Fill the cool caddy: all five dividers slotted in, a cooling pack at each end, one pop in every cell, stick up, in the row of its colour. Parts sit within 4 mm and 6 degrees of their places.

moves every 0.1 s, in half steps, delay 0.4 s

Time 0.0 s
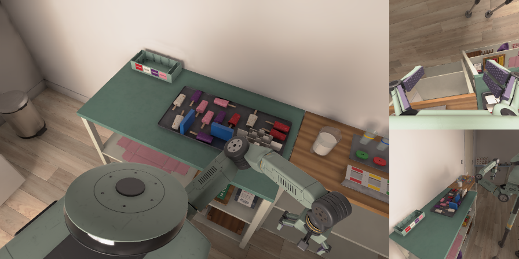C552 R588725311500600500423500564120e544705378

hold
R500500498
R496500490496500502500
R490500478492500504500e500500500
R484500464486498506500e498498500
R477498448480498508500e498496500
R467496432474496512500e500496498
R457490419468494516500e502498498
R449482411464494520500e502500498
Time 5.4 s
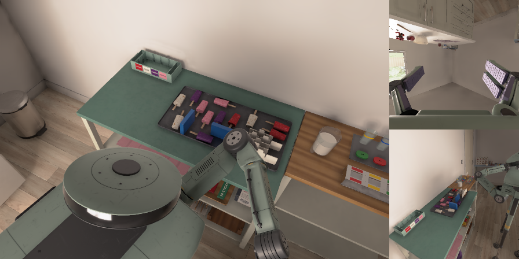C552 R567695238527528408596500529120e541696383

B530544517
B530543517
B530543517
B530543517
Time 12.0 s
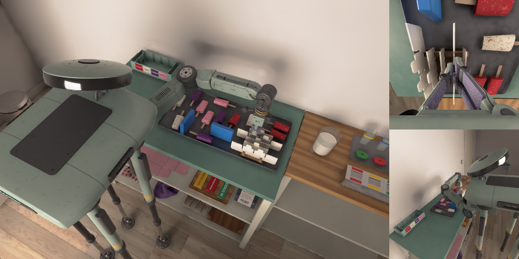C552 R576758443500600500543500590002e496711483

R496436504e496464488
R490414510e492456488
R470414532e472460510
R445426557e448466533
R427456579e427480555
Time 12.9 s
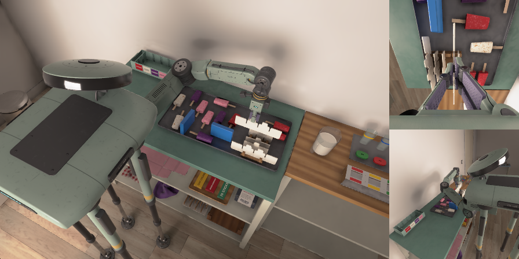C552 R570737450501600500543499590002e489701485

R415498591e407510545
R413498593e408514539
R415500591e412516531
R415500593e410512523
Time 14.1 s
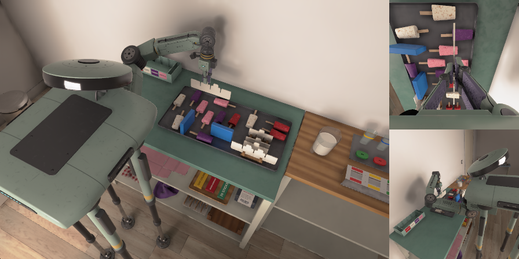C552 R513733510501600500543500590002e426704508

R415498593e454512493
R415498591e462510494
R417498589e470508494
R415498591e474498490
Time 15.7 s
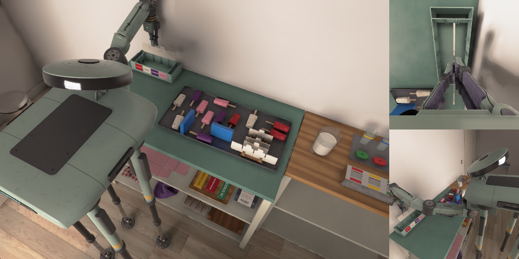C552 R444734584501600499544501590002e412705506

hold
R502500500
hold
R500502500
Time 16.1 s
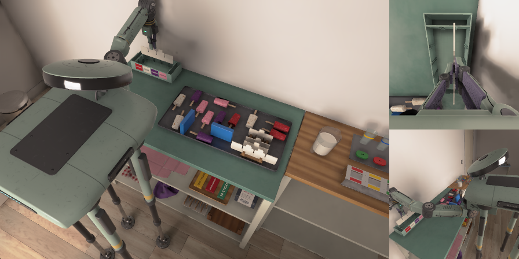C552 R441742586500600500544500590002e409709507

R502506502
R502514504502502498500
R502522504
R500530502
R500540500
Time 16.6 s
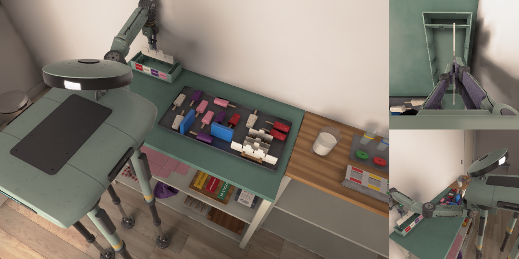C552 R442743586500600500544500590002e409709507

R502550498e480518500
R506554498
R510546498
R510554498
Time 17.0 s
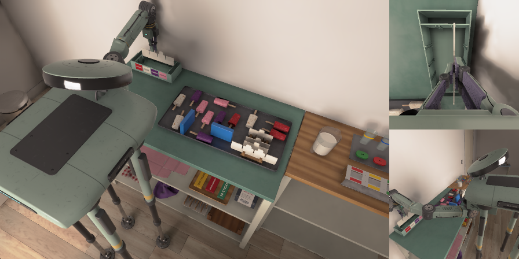C552 R442747587501600501545499589002e408712507

R508552500
R506544500
hold
hold
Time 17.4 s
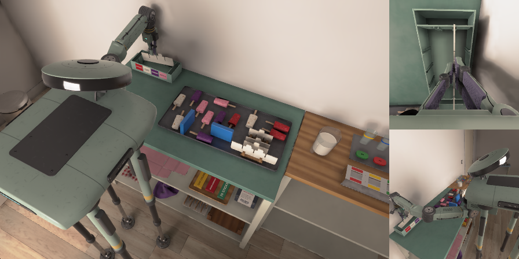C552 R441753587500600502544498590003e404714507

hold
R502522502
R502514502
R500504502498500502500
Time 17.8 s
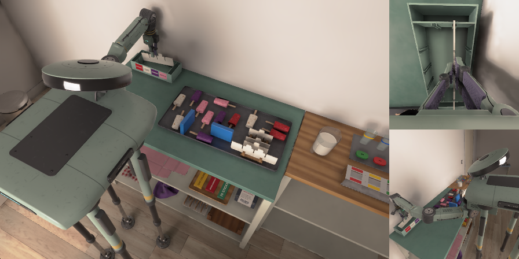C552 R442756587501600502544498590003e403716507

R500496502500500504500
R502488500504500506500
R502482500506500510500
R502482500506500510500
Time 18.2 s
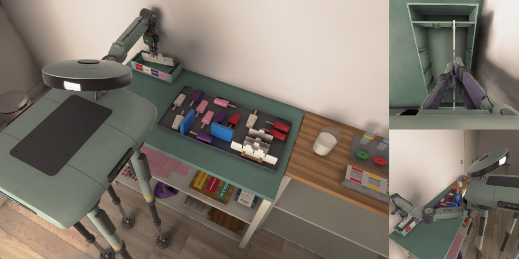C552 R442756587500600501545499590002e404716507

R502486500504500510500
R500488498504500508500
R500492498504500506500
R500496500502500504500
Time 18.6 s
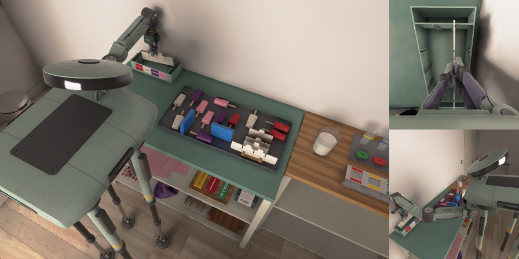C552 R442753587495600503545499590002e405714507

hold
hold
hold
hold
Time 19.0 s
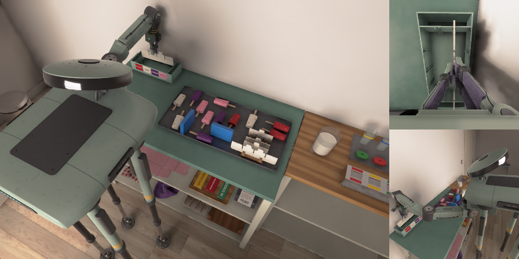C552 R442751587490599506545499589002e405712506

R500502500500500502500
R502506500502500504500
R502508498502500506500
R502510498
R502510500500500502500
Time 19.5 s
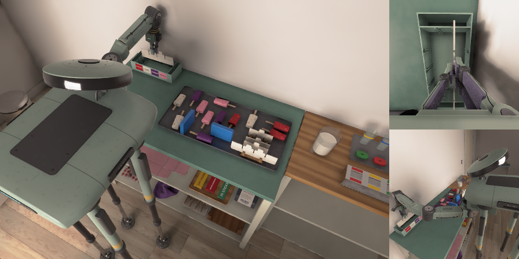C552 R442751587489599506545499589002e406712506

R500512500
R500512500e496500498
R500512500e496498498
R500510500502500500500
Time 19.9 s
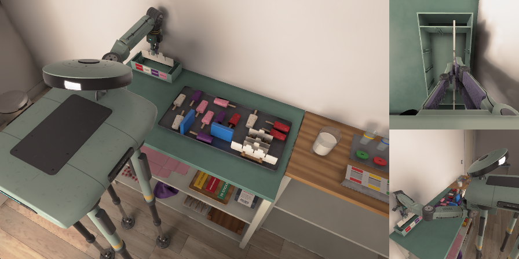C552 R443753586486599507545500589002e406712507

R500512500
R500512500
R500512500
R500512500
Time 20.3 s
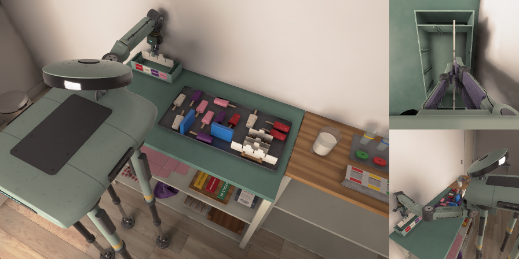C552 R443755587486599507545500589002e405713506

R500512500
R500510500
R500510500
R500512500
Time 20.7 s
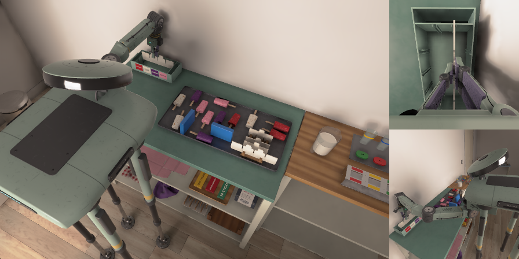C552 R443758586486599508545499589002e404714506

R500512500
R500512500
R500512500
R500512500
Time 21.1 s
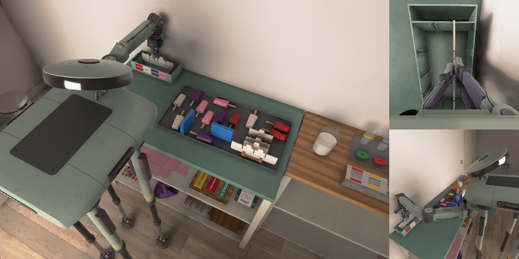C552 R443760587486599508545499589002e403715506

R500510500
hold
hold
hold
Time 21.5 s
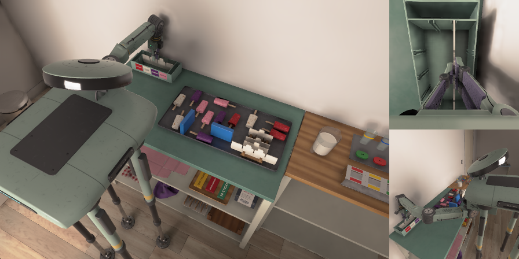C552 R443763586486599508545499589002e403717507

R500502500
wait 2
R500504500500500502510
R500504500500500502507
R500502500500500500500
R500498500
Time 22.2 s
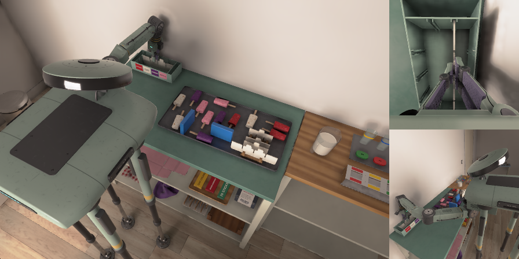C552 R443764586486599508545499589002e402717507

hold
hold
hold
R500486500
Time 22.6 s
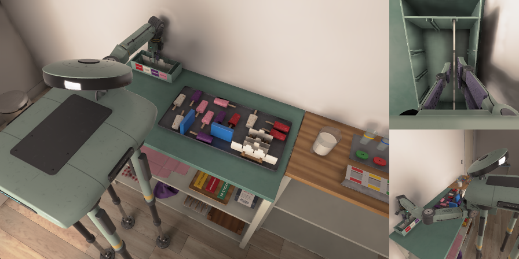C552 R443764586486599508545499589013e403718507

R500466500500500500505
R504434496e516462496
R510412486
R532410460
R553430431498500498500
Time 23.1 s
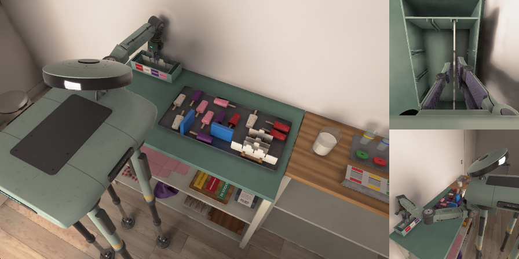C552 R443763586486599508545500589013e403717507

R567460411e482472484
R573482403498498498500e482480486
R577494397496498498500e490488492
R577498397496500496500e496494496
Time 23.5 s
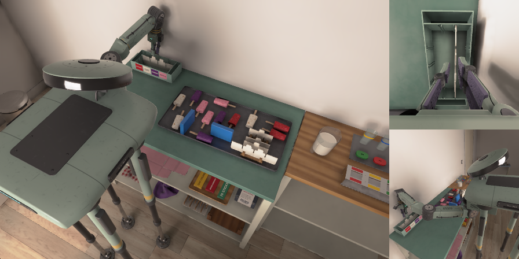C552 R447745581486599508545499589018e404707504

R579500395496500496500e502494498
R577500397e512492502
R579500397496500496500e520490504
R579500397e526490504
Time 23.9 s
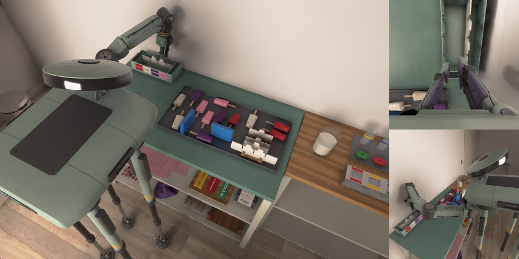C552 R461741563487599507544499590018e402704502

R579500395496498496500e536488506
R579500395e542486507
R581500395496500496500e550486507
R579498397e556486507
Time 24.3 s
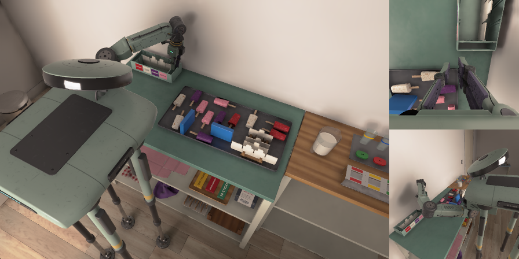C552 R478741541489599506544499590018e404702502

R581498395496500496500e564484505
R581498393e570482503
R579500395e574480499
R577500399498500496500e582500503
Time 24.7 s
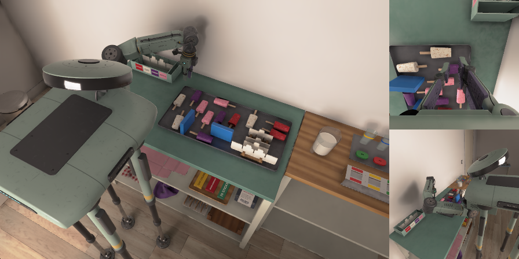C552 R497740516492600505544499590018e416698504

R579498397e592514505
R579498397496498496500e594504495
R577498399
R575498399498500496500e600512485
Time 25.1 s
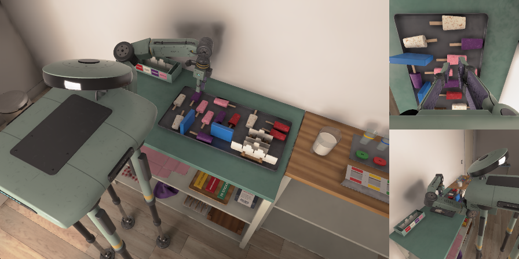C552 R512740497493600504544500590018e427694504

R577498399e604516479
R579500399498500496500e600504465
R577498399498500496500e593492453
R577498397498500496500e591492445
